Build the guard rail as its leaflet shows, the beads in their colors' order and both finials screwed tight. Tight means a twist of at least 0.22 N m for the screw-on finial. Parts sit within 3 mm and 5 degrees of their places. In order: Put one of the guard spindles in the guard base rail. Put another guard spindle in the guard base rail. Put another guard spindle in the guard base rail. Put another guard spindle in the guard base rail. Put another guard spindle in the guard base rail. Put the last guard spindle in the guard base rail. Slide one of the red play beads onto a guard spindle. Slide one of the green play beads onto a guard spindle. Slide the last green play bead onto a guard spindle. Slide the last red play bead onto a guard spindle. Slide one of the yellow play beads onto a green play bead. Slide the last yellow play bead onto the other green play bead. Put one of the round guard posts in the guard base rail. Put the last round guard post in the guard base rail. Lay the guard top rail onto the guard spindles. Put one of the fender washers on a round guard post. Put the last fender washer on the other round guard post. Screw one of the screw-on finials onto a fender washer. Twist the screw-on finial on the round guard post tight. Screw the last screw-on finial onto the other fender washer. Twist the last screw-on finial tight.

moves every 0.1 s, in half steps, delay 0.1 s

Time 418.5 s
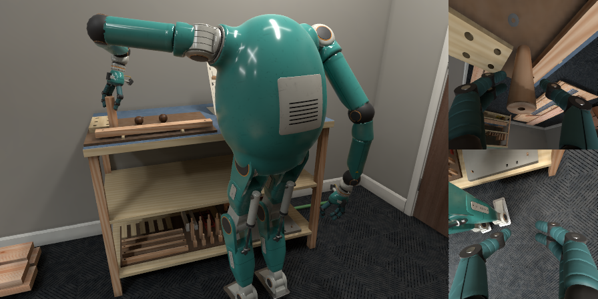C522 R620708555474595520595521524039t500471645i512528647m488528647e630579535 L377577575477594475574501433052t500535646i512466647m488466647e401502518

L500500500t500495500i500505500m500505500
Lt500494500i500505500m500505500
Lt500494500i500505500m500505500
Lt500494500i500505500m500505500
Lt500494500i500505500m500505500
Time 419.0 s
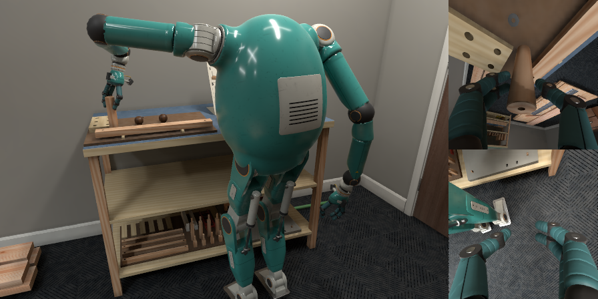C522 R620708555474595520595521524039t500471645i512528647m488528647e630579535 L377577575477594475574501433038t500527646i512472647m488472647e401502518

Lt500494500i500505500m500505500
Lt500494500i500505500m500505500
Lt500498500i500501500m500501500
Lt500494498i500504499m500504499
Lt500489495i500508497m500508497
Lt500485494i500511496m500511496
Lt500486495
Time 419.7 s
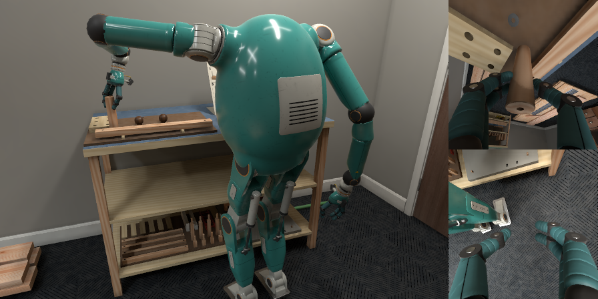C522 R620708555474595520595521524039t500471645i512528647m488528647e630579535 L377577575477594475574501433030t500522645i512476646m488475646e401502518

Lm500511497
hold
hold
L500488500
L502474499500506500500
L507466502500528500500
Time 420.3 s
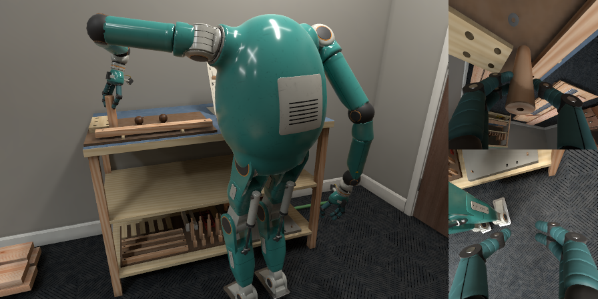C522 R620708555474595520595521524039t500471645i512528647m488528647e630579535 L377575575476594476573501432029t500522645i512476646m488476646e401501517

L518460506500552500500
L545444515500572500500e508466469
L572430525500584500500
L591426532498580501500
L600430536498570501500
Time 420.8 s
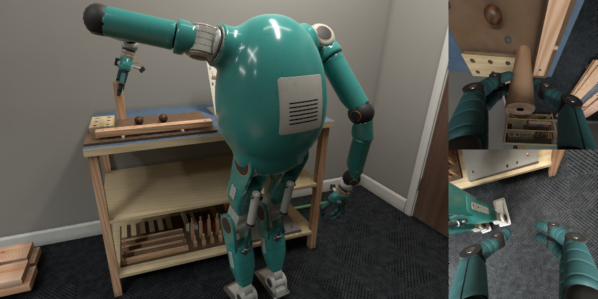C522 R620708555474595520595521524039t500471645i512528647m488528647e630579535 L392559580466594495517501401029t500522645i512476646m488476646e403493510

L603432539499560498500
L603436537499552498500
L605438539499548498500
L608438540500544500500e506474554
L608440540500540500500
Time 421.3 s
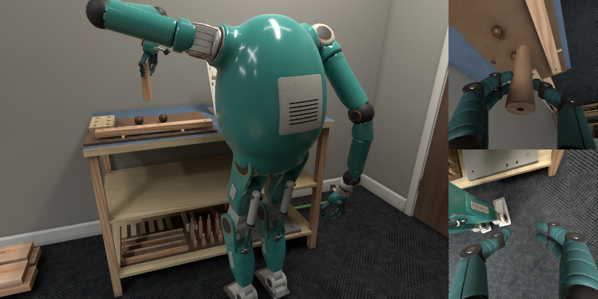C522 R620708555474595520595521524039t500471645i512528647m488528647e630579535 L420542591467594512468501405029t500522645i512476646m488476646e404488519

L608442540499540498500
L608442540499542498500
L608442542500542500500
L606444543500540500500e533464580
L608444542499538498500
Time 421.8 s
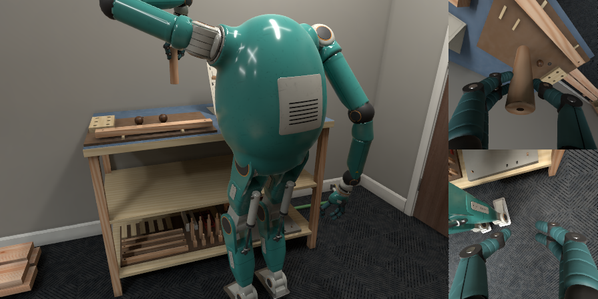C522 R620708555474595520595521524039t500471645i512528647m488528647e630579535 L450526602474594523434500425029t500522645i512476646m488476646e410480540

L608444540499540498500
L608446540500542500500
L608448542500544500500
L610450542500550500500
L612452543500558500500e561476561
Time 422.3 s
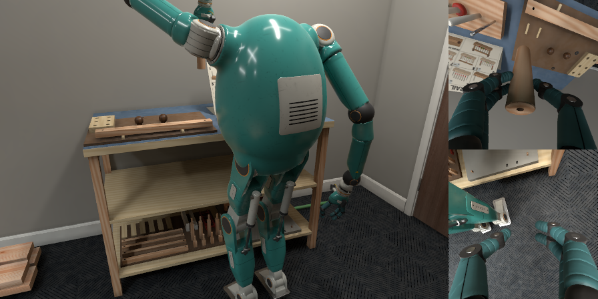C522 R620708555474595520595521524039t500471645i512528647m488528647e630579535 L483510615486594531407499462029t500522645i512476646m488476646e424472561

L610456542501566498500
L606464541501580498500
L592480538500590500500
L561498528502584499500
L531512517502570499500
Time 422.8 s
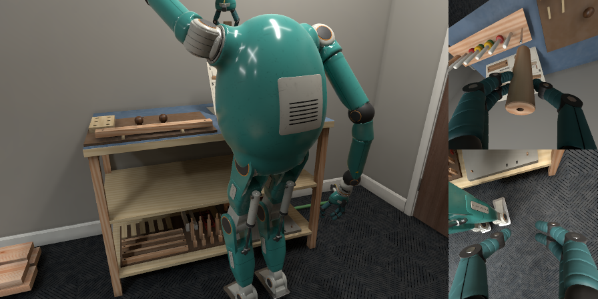C522 R620708555474595520595521524039t500471645i512528647m488528647e630579535 L506504624509594533404500528029t500522645i512476646m488476646e436474575

L510520506502544499500
L504520499
L499514498500504500500
hold
hold
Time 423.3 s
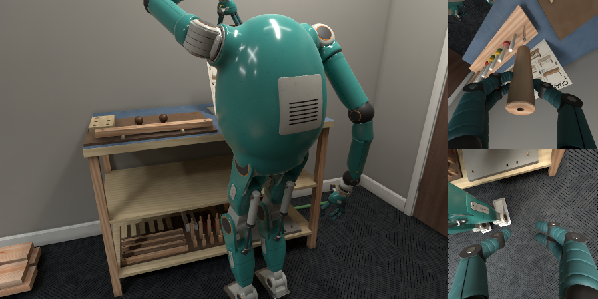C522 R620708555474595520595521524039t500471645i512528647m488528647e630579535 L507508624516594531412499547029t500522645i512476646m488476646e435479576

L500500500
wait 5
L499500498
L497502495e494496493
L494504491e490496492
L494504491e490500494
L494506491498500499500e493504496
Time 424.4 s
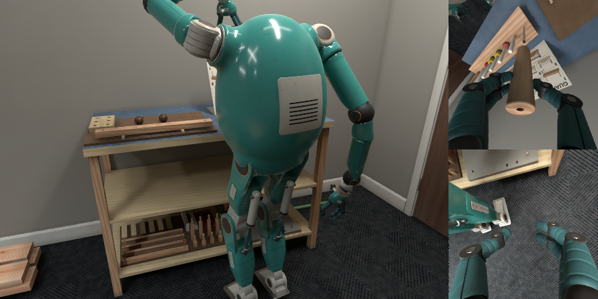C522 R620708555474595520595521524039t500471645i512528647m488528647e630579535 L506509623516594531412500547029t500522645i512476646m488476646e433479575

L496502491
L494504491
L494506491
L494504491
L494504491498500501500
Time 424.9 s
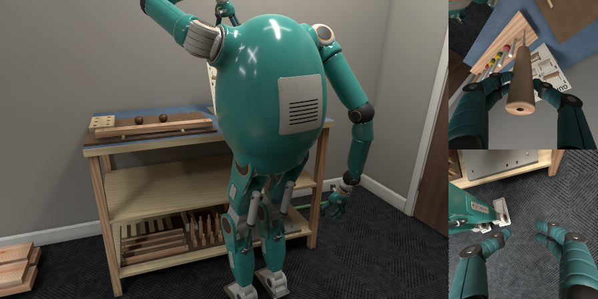C522 R620708555474595520595521524039t500471645i512528647m488528647e630579535 L505510621516594530412500547029t500522645i512476646m488476646e431480574

L494504493
L497508495
L499510498
L500512500
L500512500
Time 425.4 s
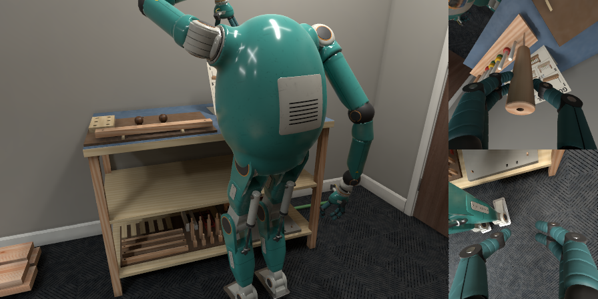C522 R620708555474595520595521524039t500471645i512528647m488528647e630579535 L504513619516594529412501547029t500522645i512477646m488476646e430481573

L500510500
L500510500
L500510500
L500512500
L500512500
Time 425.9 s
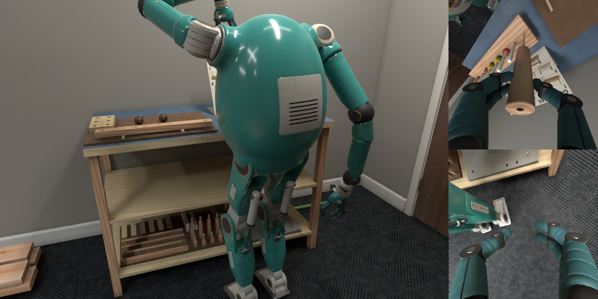C522 R620708555474595520595521524039t500471645i512528647m488528647e630579535 L504515619516594529412501547029t500522645i512477646m488476646e429482573

L500508500
hold
L500500500
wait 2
L500512500
L500528500
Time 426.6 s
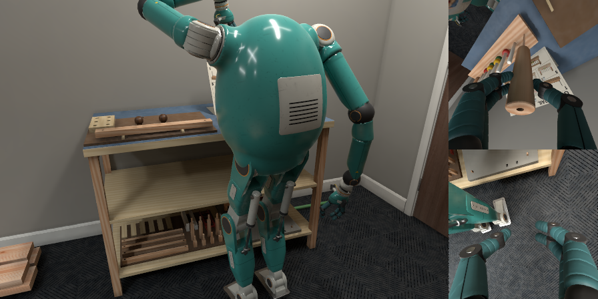C522 R620708555474595520595521524039t500471645i512528647m488528647e630579535 L504517619516594529412501547029t500522645i512477646m488476646e429484574

L500550500499500498500
L500568500
L500580500
L502582499
L502584499e493540504
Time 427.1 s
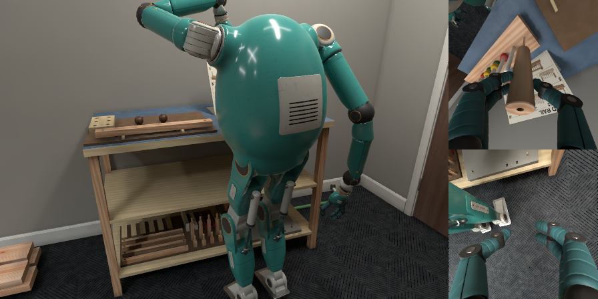C522 R620708555474595520595521524039t500471645i512528647m488528647e630579535 L504534619517594529412501547029t500522645i512477646m488476646e426494575

L500582500
L499580498
L499576498
L500562500
L500544500
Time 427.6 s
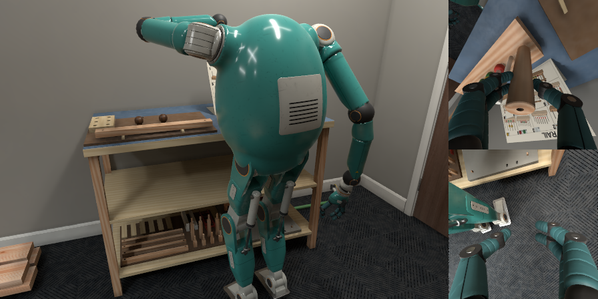C522 R620708555474595520595521524039t500471645i512528647m488528647e630579535 L504556619517594529412502547029t500522645i512477646m488476646e425506576

L500528500
L500516500
L500508500
hold
hold
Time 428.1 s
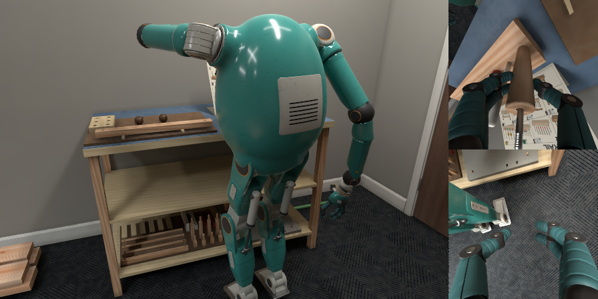C522 R620708555474595520595521524039t500471645i512528647m488528647e630579535 L504562619517594529412501547029t500522645i512477646m488476646e425508576

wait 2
L500500500t500493498i500505499m500506499
Lt500501500i500501500m500501500
Lt500502500i500498500m500499500
Lt500503500i500497500m500497500
Lt500503500i500496500m500496500
Lt500506500i500494500m500494500
Li500496500m500496500
Lt500504500m500498500
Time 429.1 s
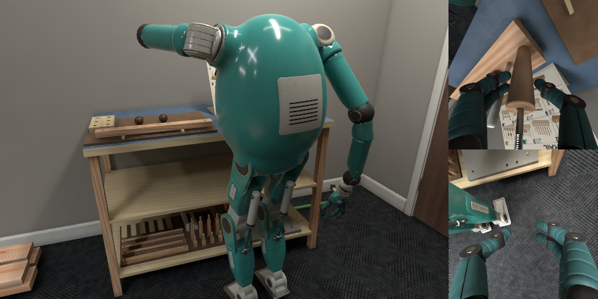C522 R620708555474595520595521524039t500471645i512528647m488528647e630579535 L504562619517594529412502547043t500530646i512470646m488470647e425508576

hold
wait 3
L500490500
L500474500
L500450500t500508500i500492500m500492500
L500426500498498501500
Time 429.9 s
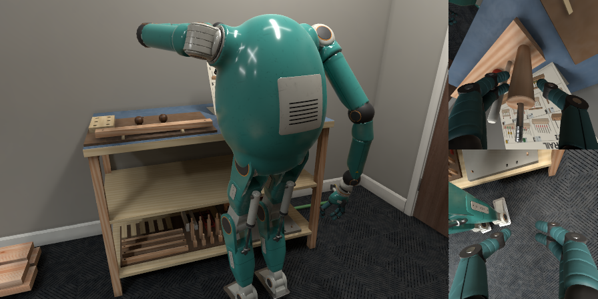C522 R620708555474595520595521524039t500471645i512528647m488528647e630579535 L504558619517594529412502547045t500531646i512470646m488469647e425505576

L505412488498486499500
L512416468495464497500m500497500
L511440448490446494500e516438498
L503470439490434492500
L469504446490428492500
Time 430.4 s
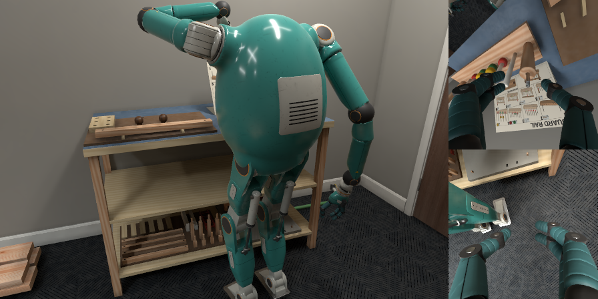C522 R620708555474595520595521524039t500471645i512528647m488528647e630579535 L506538609510595529401507511060t500539646i512462646m488462647e428490575

L427530465488428493500
L395546484488432493500
L382552498492442492500
L381556502492446494500
L382558500490442494500
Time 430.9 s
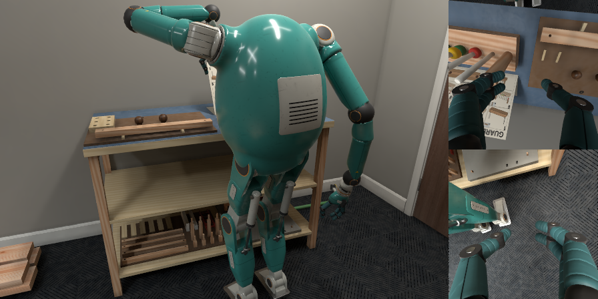C522 R620708555474595520595521524039t500471645i512528647m488528647e630579535 L482548605502597524410512458060t500539646i512462646m488462647e412497558

L386558490490436494500
L387560478490434494500e463518414
L391560462490434494500
L398562448490432494500
L407562435490436494500
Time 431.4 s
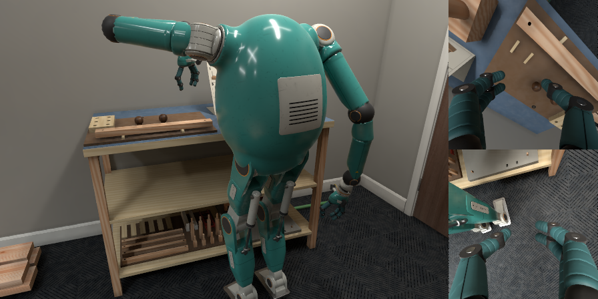C522 R620708555474595520595521524039t500471645i512528647m488528647e630579535 L452564599497599514452510413060t500539646i512462646m488462647e402503534

L413562426492442494500
L419562420492446494500
L423564417493448496500
L434560430493448496500
L454552450492446494500
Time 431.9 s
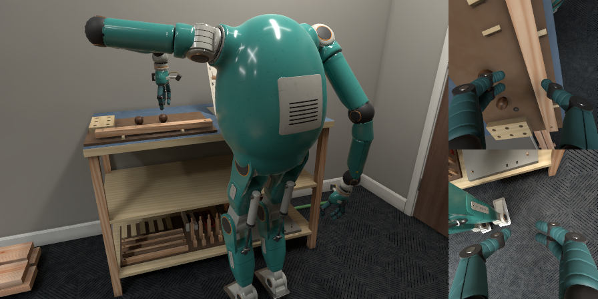C522 R620708555474595520595521524039t500471645i512528647m488528647e630579535 L429582578498600504504505400060t500539646i512462646m488462647e401503509

L472542472493456496500
L489530490496478499500
L498518499498492501500
L502508501500498500500
hold
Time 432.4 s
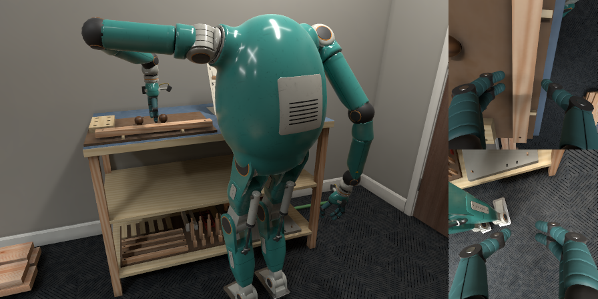C522 R620708555474595520595521524039t500471645i512528647m488528647e630579535 L424590573500600500530500405060t500539646i512462646m488462647e401505507

hold
L500500500
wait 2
L500514500
L500528500e499506511
L500538500
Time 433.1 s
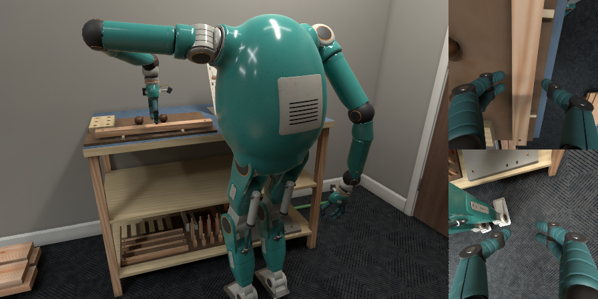C522 R620708555474595520595521524039t500471645i512528647m488528647e630579535 L424594573500600500530500404060t500539646i512462646m488462647e401506508

L501542502
L502536499
L499520498
L500506500
hold
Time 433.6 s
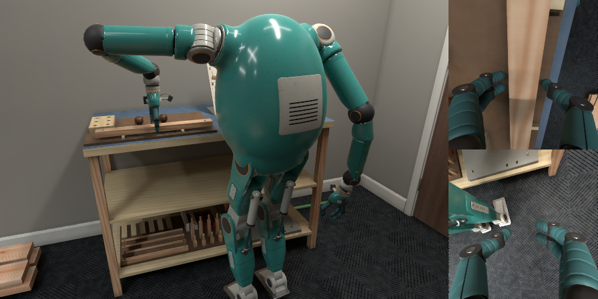C522 R620708555474595520595521524039t500471645i512528647m488528647e630579535 L424601573500600500530500405060t500539646i512462646m488462647e400510510

hold
Lt500496500i500504500m500504500
Lt500495500i500505500m500505500
Lt500495500m500505500
Lt500495500i500505500m500505500
Lt500495500i500505500m500505500
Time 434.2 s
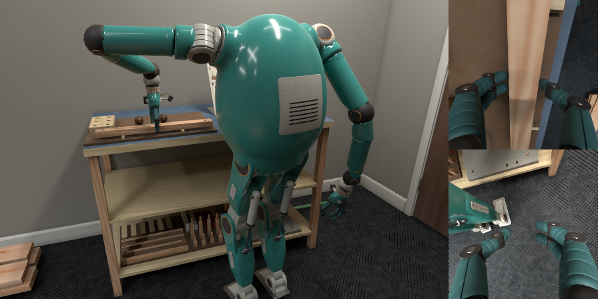C522 R620708555474595520595521524039t500471645i512528647m488528647e630579535 L424601573500600500530500404050t500534646i512467646m488467647e400510510

Lt500495500i500505500m500505500
Lt500495500i500505500m500506500
Lt500499500i500505500m500506500
Lt500499500i500501500m500501500
Lt500485496i500510498m500510497
Lt500472489i500519494m500520493
Lt500464483i500527490m500527490
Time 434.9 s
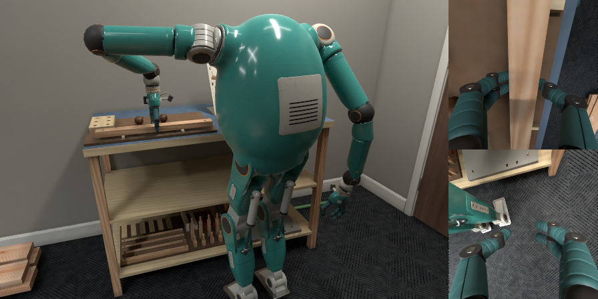C522 R620708555474595520595521524039t500471645i512528647m488528647e630579535 L424601573500600500530500404040t500529645i512472646m488472647e400510510

L500500500t500465484
L500498500i500528490m500528490
L500488500
L500478500
L500468500
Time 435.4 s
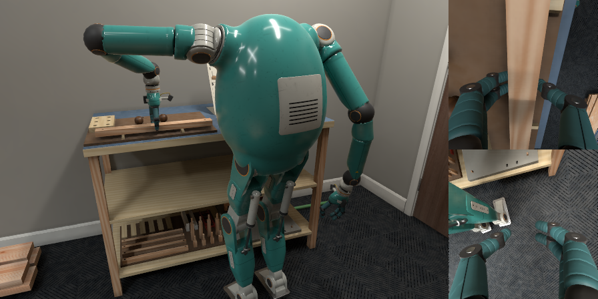C522 R620708555474595520595521524039t500471645i512528647m488528647e630579535 L424599573500600500530500405038t500528645i512472646m488472647e400509509

L502458501
L507438504
L516420506
L536406513500502500500
L557400522
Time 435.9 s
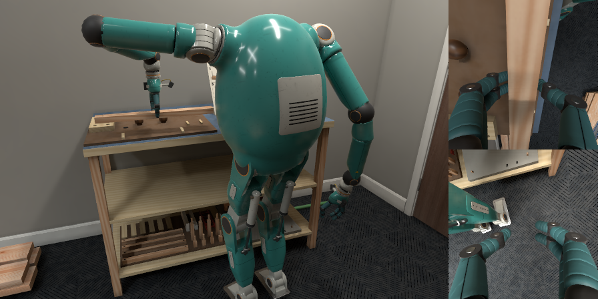C522 R620708555474595520595521524039t500471645i512528647m488528647e630579535 L428581574500600501529501404038t500528645i512472646m488472647e401501508

L578404531
L592416536
L599426538e502486595
L603432539e510482609
L608440542e521484621
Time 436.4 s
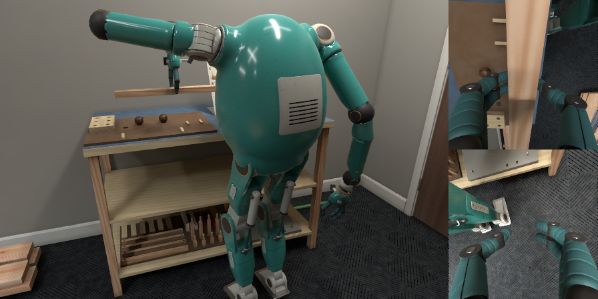C522 R620708555474595520595521524039t500471645i512528647m488528647e630579535 L453559584500600500529500404038t500528645i512472646m488472647e402497529

L612446543e533482626
L612452543e547476626
L612456543e561474623
L615458545e573472615
L617460544e583470605
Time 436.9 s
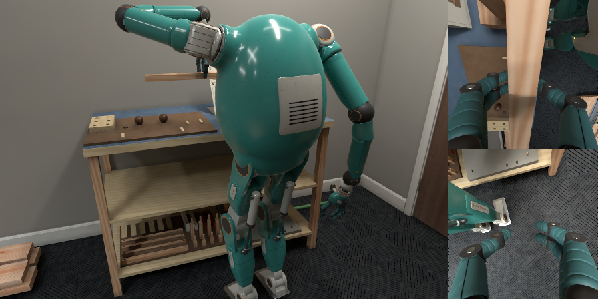C522 R620708555474595520595521524039t500471645i512528647m488528647e630579535 L483546595499600500529500404038t500528645i512472646m488472647e417491562

L617464544e591470596
L615464545e596470585
L617466544e604472574
L617466544e609474561
L617468546e612476551
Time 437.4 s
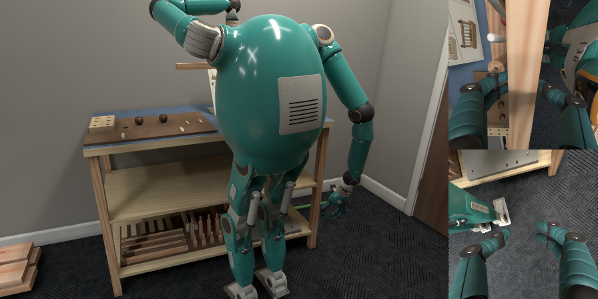C522 R620708555474595520595521524039t500471645i512528647m488528647e630579535 L515536607499600500529500404038t500528645i512472646m488472647e444483585

L617470546e614478543
L617474546e618484533
L617474546e621486522
L615478545e623490514
L608490542e617500507
